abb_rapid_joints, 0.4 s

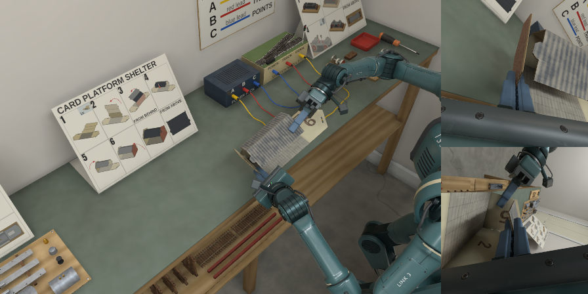R joints 76 32 -68 104 -92 44 -120, 492 62 1067, 25 86 -45, -26 51 82, 1. L joints 18 36 -11 114 -118 50 20, 543 177 966, 72 -61 -32, -37 -74 57, 1. Torso joints 360. Base. Camera 245 936 1894, 34 -61 -71, -88 -47 -2
T_ROB_R: MoveAbsJ [75.8,32.0,-67.5,104.2,-92.0,43.9,-120.1], vmax, fine, tool0;
T_ROB_R: g_MoveTo 1.5;
T_ROB_L: MoveAbsJ [17.5,36.2,-11.1,114.0,-117.8,49.8,20.2], vmax, fine, tool0;
T_ROB_L: g_MoveTo 1.3;
Set_torso [359.9];
Set_base [0.0,0.0,0.0];

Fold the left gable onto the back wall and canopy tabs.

T_ROB_R: MoveAbsJ [75.5,32.0,-67.5,104.3,-92.3,43.4,-120.3], vmax, fine, tool0;
T_ROB_R: g_MoveTo 2.7;
T_ROB_L: MoveAbsJ [18.9,37.1,-13.7,116.9,-125.3,51.4,19.4], vmax, fine, tool0;
T_ROB_L: g_MoveTo 2.6;
